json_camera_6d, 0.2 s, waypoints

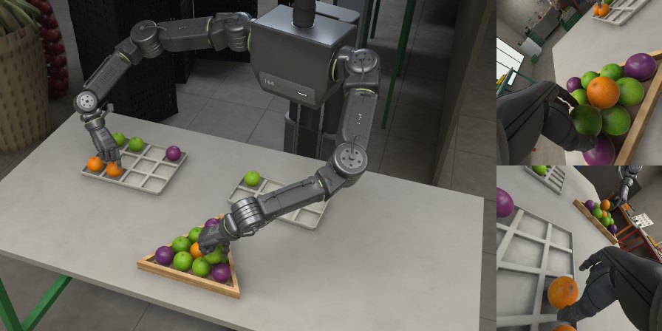R -439 -18 1769, -1 77 63, 65 49 -59, 46, tips 13 -1 105, 13 79 106, 5 37 62, -8 34 55, -18 33 50. L -93 229 1442, -1 77 63, 97 17 -19, 31, tips 13 -9 105, 13 -67 105, 5 -37 53, -9 -36 47, -18 -35 43. Base. Camera 1191, 1 -77 -64
{"right": {"position": [-0.439, -0.018, 1.769], "rotation": [0.763, -0.404, 0.505, 0.647, 0.488, -0.586], "gripper": 0.046, "thumb": [0.013, -0.001, 0.105], "index": [0.013, 0.079, 0.106], "middle": [0.005, 0.037, 0.062], "ring": [-0.008, 0.034, 0.055], "little": [-0.018, 0.033, 0.050]}, "left": {"position": [-0.093, 0.229, 1.442], "rotation": [0.253, -0.611, 0.750, 0.967, 0.170, -0.188], "gripper": 0.031, "thumb": [0.013, -0.009, 0.105], "index": [0.013, -0.067, 0.105], "middle": [0.005, -0.037, 0.053], "ring": [-0.009, -0.036, 0.047], "little": [-0.018, -0.035, 0.043]}, "base": [0.000, 0.000, 0.000]}

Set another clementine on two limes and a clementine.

{"right": {"position": [-0.439, 0.006, 1.789], "rotation": [0.763, -0.405, 0.505, 0.647, 0.489, -0.585], "gripper": 0.032, "thumb": [0.013, 0.010, 0.105], "index": [0.013, 0.069, 0.106], "middle": [0.005, 0.037, 0.062], "ring": [-0.009, 0.033, 0.055], "little": [-0.018, 0.033, 0.050]}, "left": {"position": [-0.093, 0.231, 1.444], "rotation": [0.253, -0.612, 0.750, 0.967, 0.170, -0.189], "gripper": 0.032, "thumb": [0.013, -0.008, 0.105], "index": [0.013, -0.068, 0.105], "middle": [0.005, -0.037, 0.053], "ring": [-0.009, -0.036, 0.047], "little": [-0.018, -0.034, 0.043]}, "base": [0.000, 0.000, 0.000]}
